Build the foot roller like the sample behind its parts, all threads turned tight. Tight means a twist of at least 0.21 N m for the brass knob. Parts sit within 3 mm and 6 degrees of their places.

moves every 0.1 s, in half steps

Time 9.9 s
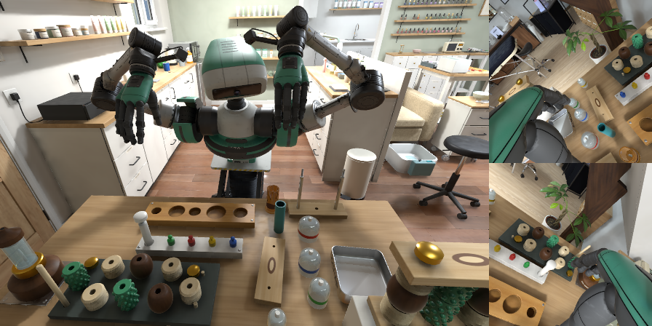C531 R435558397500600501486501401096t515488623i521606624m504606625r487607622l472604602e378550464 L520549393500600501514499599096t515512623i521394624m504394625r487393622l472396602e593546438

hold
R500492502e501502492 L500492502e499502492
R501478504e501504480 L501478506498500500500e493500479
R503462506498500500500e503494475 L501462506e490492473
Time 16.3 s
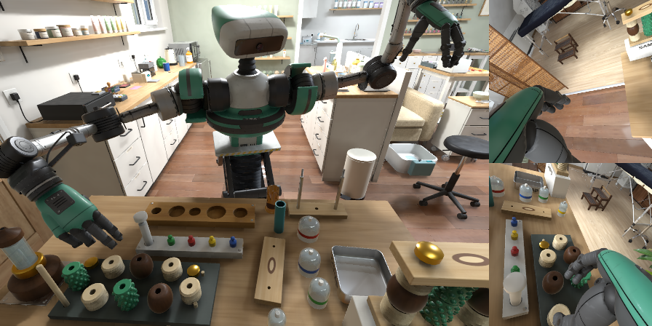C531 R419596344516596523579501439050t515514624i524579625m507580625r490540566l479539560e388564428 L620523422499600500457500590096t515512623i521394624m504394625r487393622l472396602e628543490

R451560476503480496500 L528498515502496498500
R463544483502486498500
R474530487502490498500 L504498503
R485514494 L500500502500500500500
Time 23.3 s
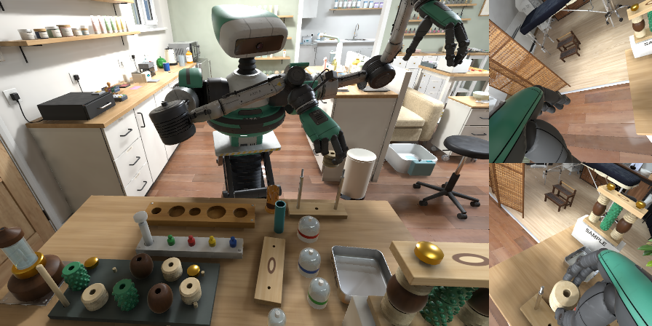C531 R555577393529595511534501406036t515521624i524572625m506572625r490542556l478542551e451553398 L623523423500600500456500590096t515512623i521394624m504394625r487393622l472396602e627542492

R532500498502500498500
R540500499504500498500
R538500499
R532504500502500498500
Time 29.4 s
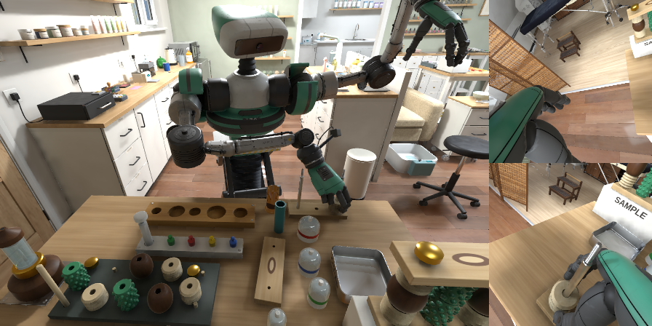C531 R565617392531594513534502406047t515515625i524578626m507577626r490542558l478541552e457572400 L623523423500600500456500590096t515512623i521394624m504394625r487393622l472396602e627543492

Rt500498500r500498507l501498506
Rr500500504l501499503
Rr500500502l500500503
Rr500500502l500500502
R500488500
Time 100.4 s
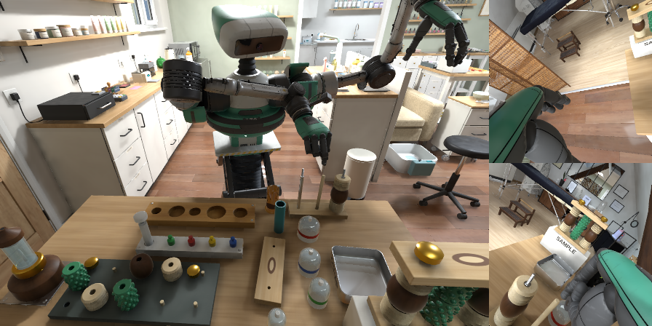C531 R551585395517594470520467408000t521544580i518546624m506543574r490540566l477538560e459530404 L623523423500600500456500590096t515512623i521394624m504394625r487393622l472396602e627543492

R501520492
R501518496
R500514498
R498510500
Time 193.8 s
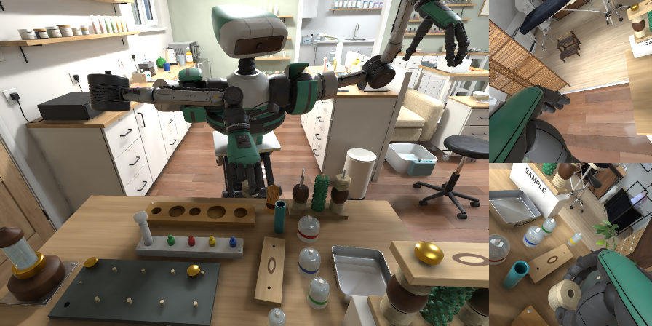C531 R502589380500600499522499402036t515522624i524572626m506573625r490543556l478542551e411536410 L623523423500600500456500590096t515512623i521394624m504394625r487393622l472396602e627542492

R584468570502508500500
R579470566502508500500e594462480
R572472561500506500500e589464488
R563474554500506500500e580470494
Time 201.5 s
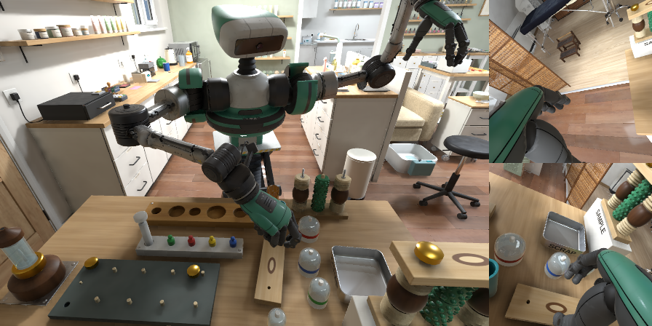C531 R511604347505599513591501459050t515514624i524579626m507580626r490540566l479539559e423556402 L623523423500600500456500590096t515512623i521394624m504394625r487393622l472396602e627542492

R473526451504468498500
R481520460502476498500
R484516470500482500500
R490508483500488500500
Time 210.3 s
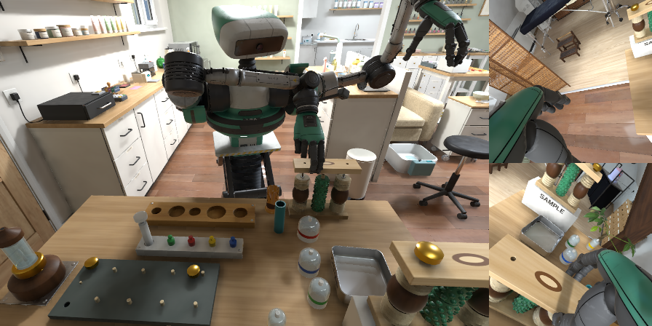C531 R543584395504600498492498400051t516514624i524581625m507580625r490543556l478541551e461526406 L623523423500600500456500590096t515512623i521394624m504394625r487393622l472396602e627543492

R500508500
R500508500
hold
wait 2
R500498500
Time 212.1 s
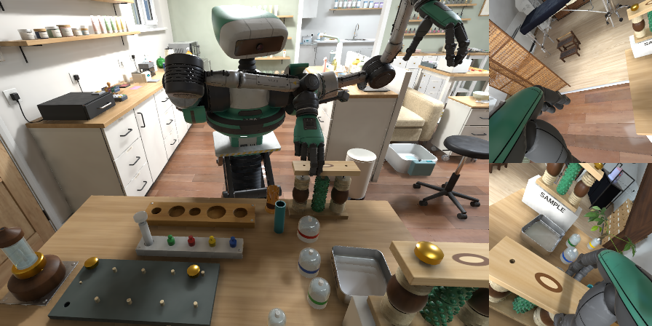C531 R543586394504600498492498400051t514514624i524580625m507581625r490543556l478541551e461527406 L623523423500600500456500590096t515512623i521394624m504394625r487393622l472396602e627543492

R500516500
R500522500
R500520500
R500516500
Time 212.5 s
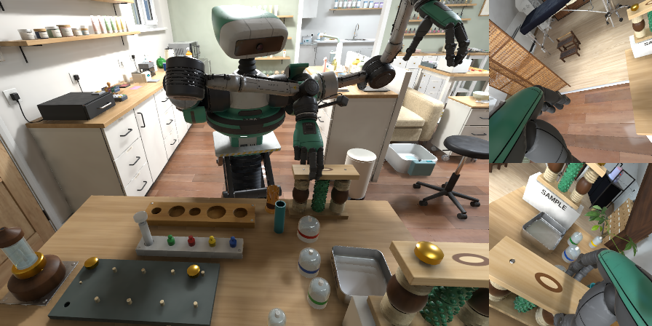C531 R543590394504600498492498400051t514514624i524580625m506581625r490543556l478541551e461528405 L623523423500600500456500590096t515512623i521394624m504394625r487393622l472396602e627543492

R500512500
hold
hold
hold
R500504500t503527494i498486498m500486497
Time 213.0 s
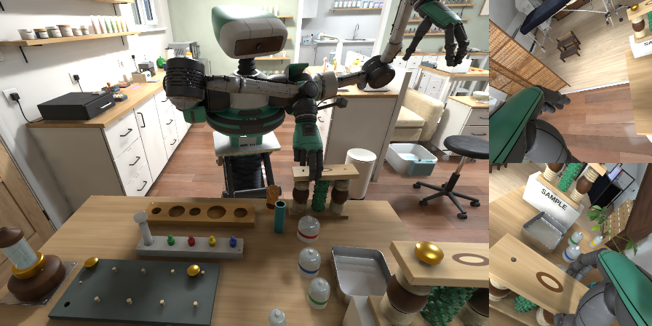C531 R543590394505600498491498400051t514514624i524580625m506581625r490543556l478541551e461529405 L623523424500600500456500590096t515512623i521394624m504394625r487393622l472396602e627543492

R500500500t501500500i500500501m500499500
Rt500499500i500501500m500501500
Rt500499500i500502500m500502500
Rt500499500i500502500m500502500
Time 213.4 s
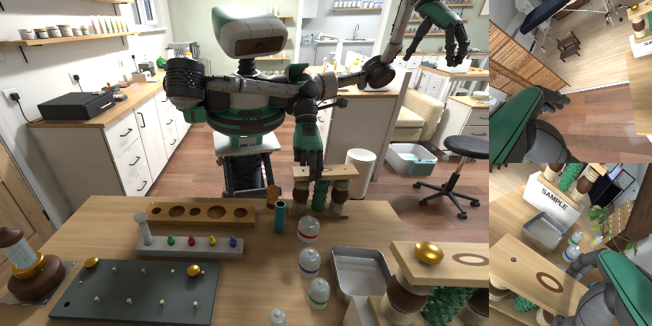C531 R543591394504600498492498400057t514511624i524583626m507583625r490543556l478541551e461529405 L623523423500600500456500590096t515512623i521394624m504394625r487393622l472396602e627543492

Rt500499500i500503500m500502500
Rt500492500i500507500m500507500r500499504l500499503
Rt501494500r500499503
R502498500t501497500i500502500m500504500r500498507l501498506
R516498500t501501500i500498500m500499500r500499504
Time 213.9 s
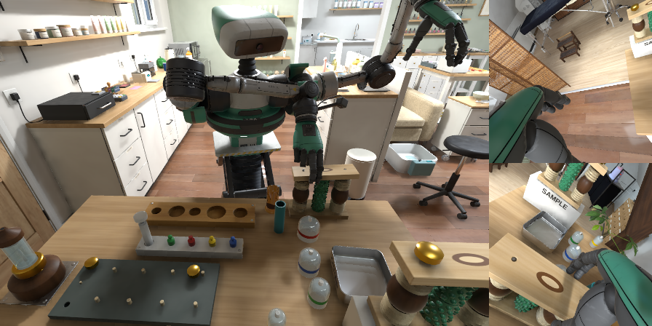C531 R543591394504600498492498400069t515505624i524589626m507590625r490541560l478540554e461529405 L623523423500600500456500590096t515512623i521394624m504394625r487393622l472396602e627543492

R532496500502500500500i500497500m500497500l500500503
R540498499r500500502l500500502
R540498497502500498500t500501500r500500502e530524500
R532498498502500498500r500500502e524534495
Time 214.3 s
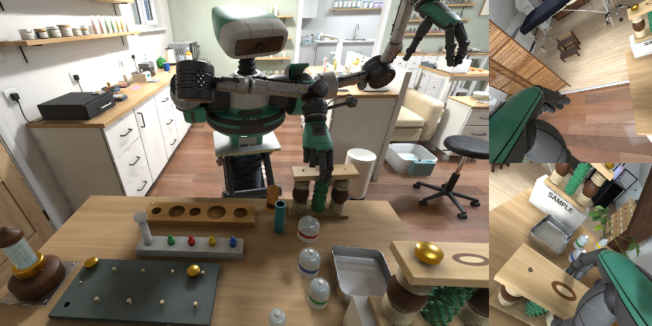C531 R551590394504600499492500400065t515506624i524587626m507587625r490541564l478539558e468531405 L623523423500600500456500590096t515512623i521394624m504394625r487393622l472396602e627543492

R522498499r500500502l501500501e518528496
Rl501500501
hold
R500500500500500500500
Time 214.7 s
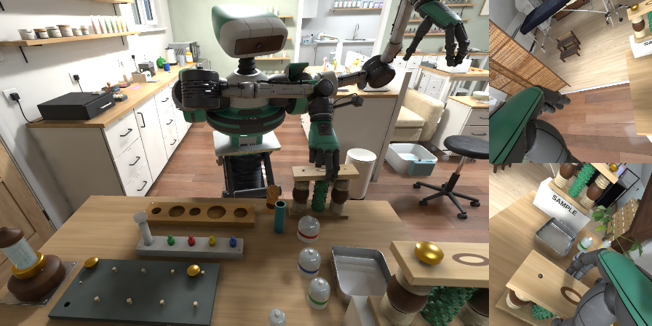C531 R554590394505600500492500400065t515507624i524586626m507587625r490541565l479539559e470535405 L623523423500600500456500590096t515512623i521394624m504394625r487393622l472396602e627542492

hold
hold
Rt500503500i500498500m500497500
Rt500505500i500496500m500495500
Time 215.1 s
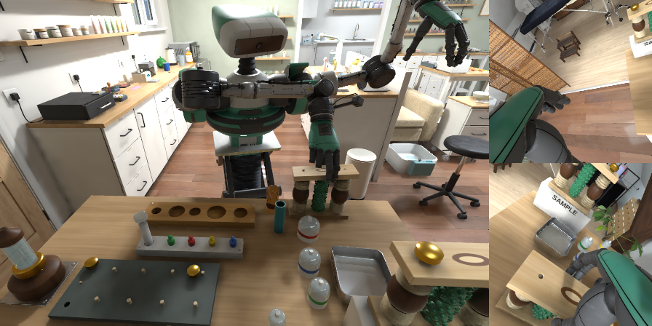C531 R554590393505600500492500400062t515508624i524585626m507585625r490541566l479539559e470535405 L623523423500600500456500590096t515512623i521394624m504394625r487393622l472396602e627542492

Rt500505500m500495500
Rt500505500i500496500m500495500
Rt500504500i500495500m499500500
Rt499500500i500500499m500499500
Rt501516498i499494499m500492498r500500499l500500499
Rt502532494i499486498m500484496r500500497l500500497
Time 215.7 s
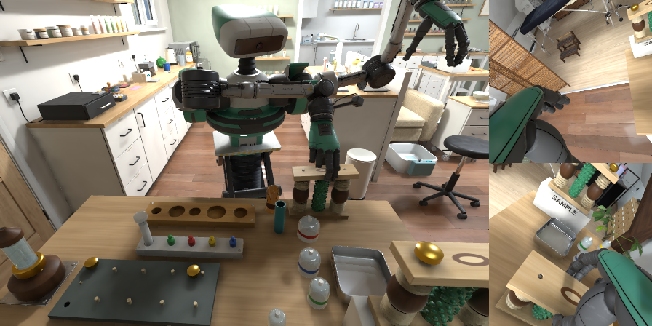C531 R554590393505600500492500400054t515513624i524582625m507582625r490541565l479539559e470535405 L623523423500600500456500590096t515512623i521394624m504394625r487393622l472396602e627542492

Rt504543488i498479497m499478494l501500497
R500500500501500504500t504541488r500500497
R502504500501500506500t504542486i498477496m499476493r500500497l501501498
R502506500501500508500l501500498
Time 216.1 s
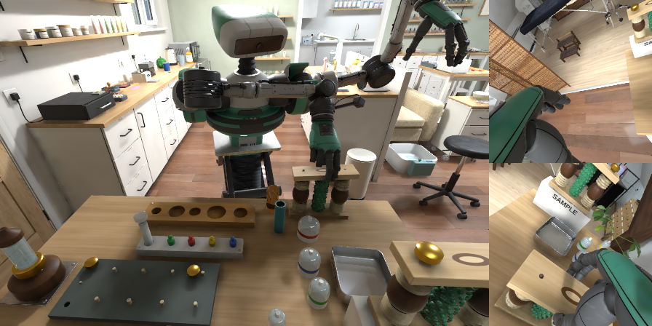C531 R554590393503600500492500400052t515515624i523581625m506581625r490541562l479539556e471535405 L623523423500600500456500590096t515512623i521394624m504394625r487393622l472396602e627542492

R500508500r500500497l500500498
R500510500501500504500l500500498
R500510500
R500508500r500501497l500501498
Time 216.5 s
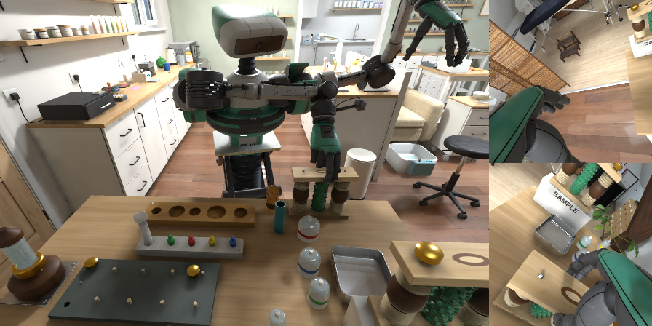C531 R554591393500600501492501400052t515515624i523581625m506581625r490541559l479540553e472535406 L623523423500600500456500590096t515512623i521394624m504394625r487393622l472396602e627542492

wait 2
Rr500501499l500501499
Rt503533492i499483498m500482496
Rt501512499i500494500m500494499
Rt500499500i500501500m500501500r500499500l500499501
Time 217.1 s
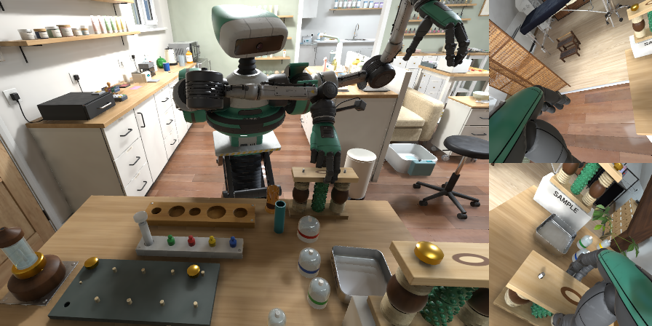C531 R554592393500600501492501400053t515513625i524582625m506582625r490542556l478541551e472535406 L623523423500600500456500590096t515512623i521394624m504394625r487393622l472396602e627542492

Rt500499500i500501500
Rt500499500i500502500m500502500
Rt500499500i500502500m500502500
Rt500494500i500505500m500505500r500500502l501500501
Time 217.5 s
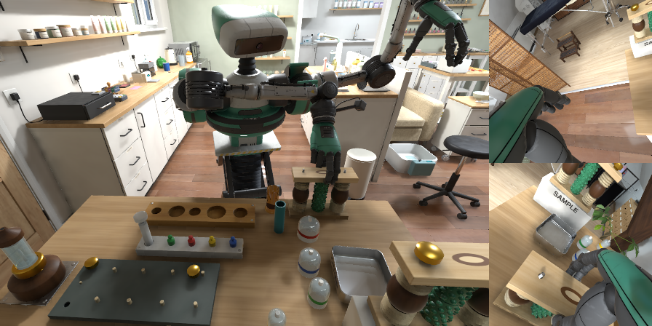C531 R554592393500600501492501400058t515511625i524584625m506584625r490541557l478540552e472535406 L623523423500600500456500590096t515512623i521394624m504394625r487393622l472396602e627542492

Rt500490499i500509500m500509500r500500504l501498503
Rt500492500i500507500m500506500r500499503l501499505
Rt500497500i500502500m500502500r500499506
Ri500498500m500498500l500500503
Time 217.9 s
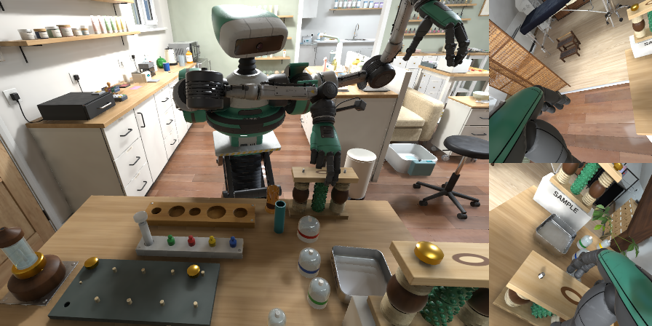C531 R554592393500600501492501400074t515503624i524592625m506591625r490540561l479539556e472535406 L623523423500600500456500590096t515512623i521394624m504394625r487393622l472396602e627542492

R500498500r500500504
Rt500501500l500500502
Rr500500502
hold
R500498500
R500494500
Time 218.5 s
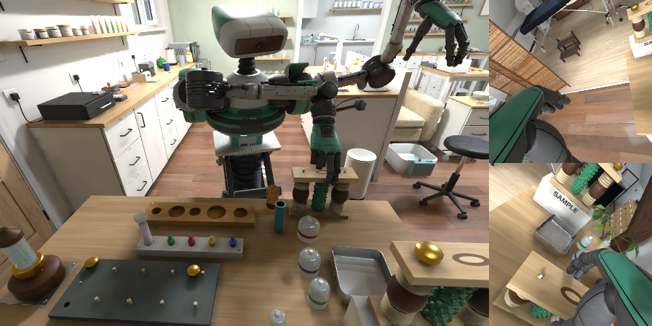C531 R554591393500600501492501400071t515504624i524590625m506590625r490540566l478539559e472535406 L623523423500600500456500590096t515512623i521394624m504394625r487393622l472396602e627542492

R498480500
R496462501
R487440494
R472428484
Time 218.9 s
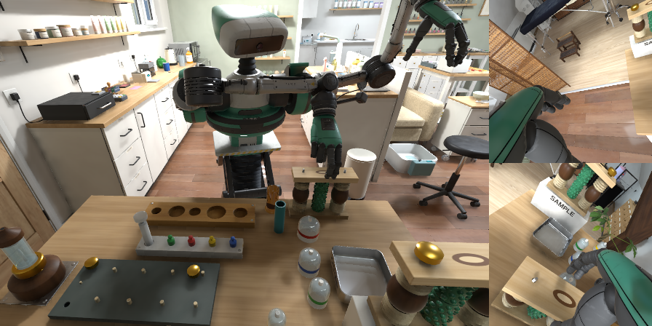C531 R554586393500600501492501400071t515504624i524590625m506590625r490540566l478539559e471533406 L623523423500600500456500590096t515512623i521394624m504394625r487393622l472396602e627542492

R443452467500494500500e432478487
R417490452500488500500e404496476
R404518444500488500500e390508476
R404530442500488500500
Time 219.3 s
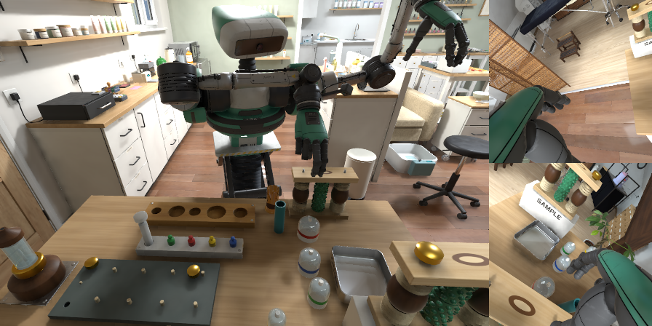C531 R541579386500600500497500400071t515504624i524590625m506590625r490540566l478539559e454531403 L623523424500600500456500590096t515512623i521394624m504394625r487393622l472396602e627543492

R406532444500488502500
R406534446500490502500
R406534446500490500500e400524505
R406534446500490500500e401526513
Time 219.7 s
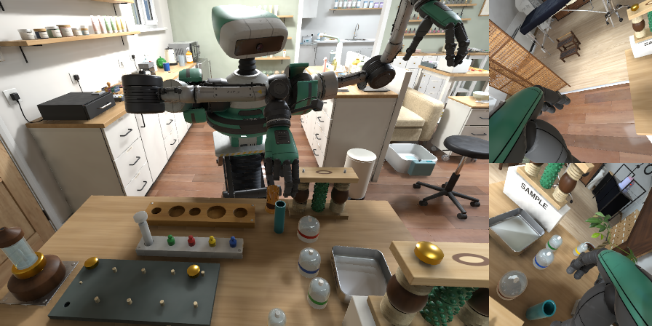C531 R522586375500600501505501400071t515504624i524590625m506590625r490540566l478539559e432536402 L623523423500600500456500590096t515512623i521394624m504394625r487393622l472396602e627543492

R406534446500490502500e406528518
R404534446500490502500e409526526
R406532446500490500500
R406534446498490500500
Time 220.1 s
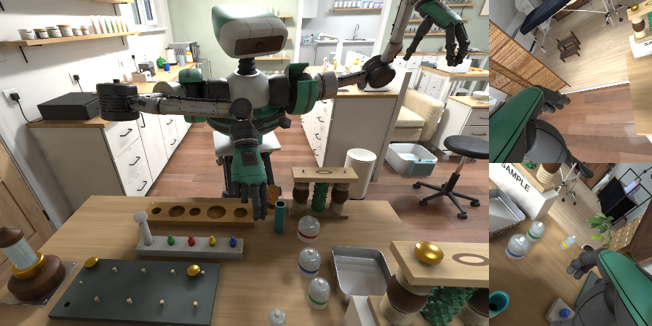C531 R500594363500600501513501401071t515504624i524590625m506590625r490540566l478539559e414541407 L623523423500600500456500590096t515512623i521394624m504394625r487393622l472396602e627542492

R405538448500490500500
R404534446500488500500
R406532446500490502500e444520537
R411532449498490502500e456514534
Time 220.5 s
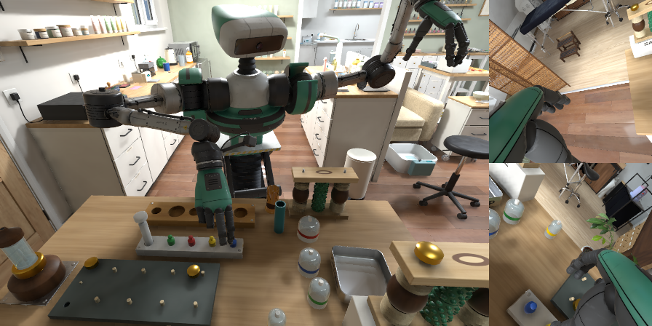C531 R483600354500600501521501402071t515504624i524590625m506590625r490540566l478539559e400548415 L623523423500600500456500590096t515512623i521394624m504394625r487393622l472396602e627542492

R422526456498492500500
R435522464500492500500
R450518472500494500500
R465514478
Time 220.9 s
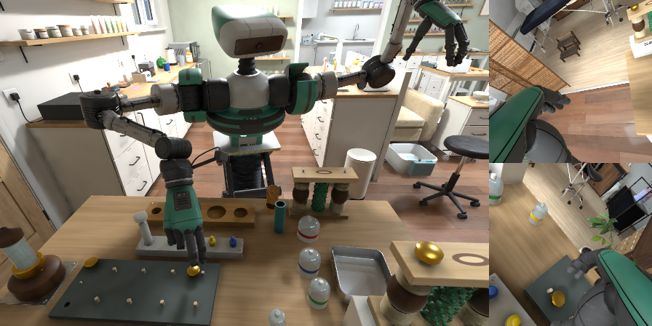C531 R467606345500600501527501404071t515504624i524590625m506590625r490540566l478539559e394550420 L623523423500600500456500590096t515512623i521394624m504394625r487393622l472396602e627542492

R480506488
hold
hold
hold
hold
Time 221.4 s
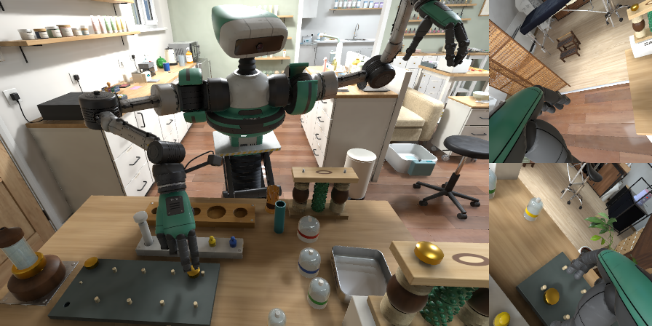C531 R464607343500600500527500404071t515504624i524590625m506590625r490540566l478539559e393551421 L623523423500600500456500590096t515512623i521394624m504394625r487393622l472396602e627542492

R501518494500498500500t500503500i500498500m500497500
R502536488t500508500i500492500m500492500
R502548488t500512500i500488500m500488500
R501548490t500512500i500488500m500489500
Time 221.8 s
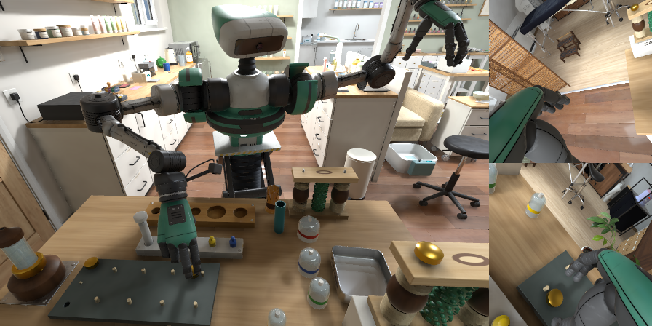C531 R465613341500600500528500404056t515511624i524582626m506582626r490540566l478539559e394553419 L623523423500600500456500590096t515512623i521394624m504394625r487393622l472396602e627542492

R501544494t500505500i500498500m500498500r500500499
R500536498t501518497i499492499m500492498r500501498l500500498
R500526500t500501500i500498500m500498500r499500500l501500500e502502498
R500520502t501507499i500494499m500494499r499500500
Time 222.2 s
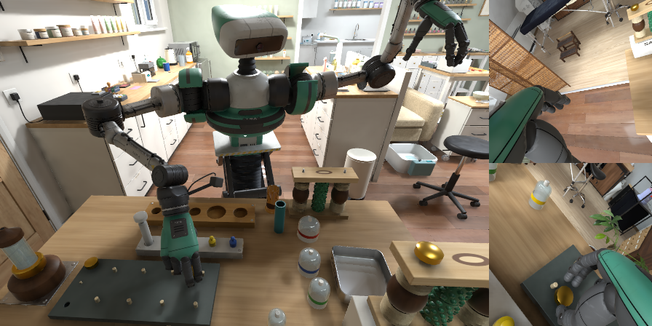C531 R465621341500600500528500404034t515525623i523573625m506573625r490540565l479539558e395555418 L623523423500600500456500590096t515512623i521394624m504394625r487393622l472396602e627542492

R500510500t500494501i501501500m500501501r500500501l500500501
R500502500i500501500
hold
Rm500501500
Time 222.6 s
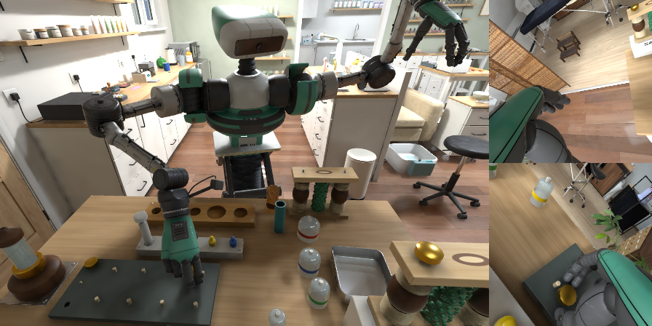C531 R465622341500600500528500404040t515519624i523574625m506574625r490540566l478539559e396555418 L623523423500600500456500590096t515512623i521394624m504394625r487393622l472396602e627542492

Rt500503500i500498500m500497500
Rt500505500i500496500m500495500
Ri500496500m500495500
Rt500504500i500496500m500495500
Rt500504500i500496500m500495500
